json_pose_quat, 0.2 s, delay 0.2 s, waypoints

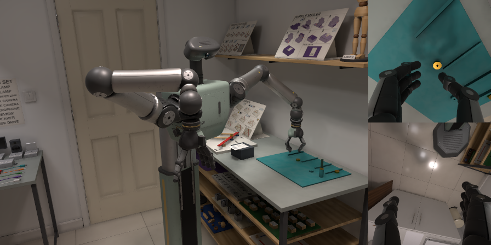R 378 -346 374, 0 -1 -100, 0 100 -1, 126, tips 0 -75 145, 23 74 147, 0 74 147, -23 74 147. L 182 720 87, 0 0 -100, 92 39 0, 36, tips 0 27 145, 23 -27 146, 0 -26 147, -23 -26 146. Base. Camera 1058 -966 800, -73 63 -27, 67 74 -5
{"right": {"position": [0.378, -0.346, 0.374], "rotation": [0.000, 0.000, -1.000, 0.003], "gripper": 0.126, "thumb": [0.000, -0.075, 0.145], "index": [0.023, 0.074, 0.147], "middle": [0.000, 0.074, 0.147], "ring": [-0.023, 0.074, 0.147]}, "left": {"position": [0.182, 0.720, 0.087], "rotation": [0.001, 0.550, 0.835, -0.001], "gripper": 0.036, "thumb": [0.000, 0.027, 0.145], "index": [0.023, -0.027, 0.146], "middle": [0.000, -0.026, 0.147], "ring": [-0.023, -0.026, 0.146]}, "base": [0.000, 0.000, 0.000]}

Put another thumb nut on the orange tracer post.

{"right": {"position": [0.379, -0.346, 0.374], "rotation": [0.001, 0.000, -1.000, 0.000]}, "left": {"position": [0.195, 0.725, 0.078], "rotation": [0.001, 0.427, 0.904, -0.003], "index": [0.023, -0.026, 0.146]}}
